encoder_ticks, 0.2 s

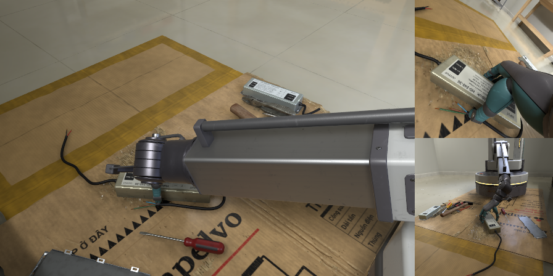R joints -19 67 229 -42 -57 92, 758 144 35, 5 3 -100, 63 -78 1, 85, tips 15 -2 122, 21 97 121, 4 98 123, -13 98 120, -28 97 101. Torso joints 10. Camera 325 434 655, 51 -53 -68, -72 -69 0
1829,2810,229,1573,1396,3090,85,15,-2,122,21,97,121,4,98,123,-13,98,120,-28,97,101,10

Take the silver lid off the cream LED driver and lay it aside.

1829,2818,225,1577,1390,3084,85,15,-2,122,21,98,121,4,98,123,-13,98,120,-28,97,101,10
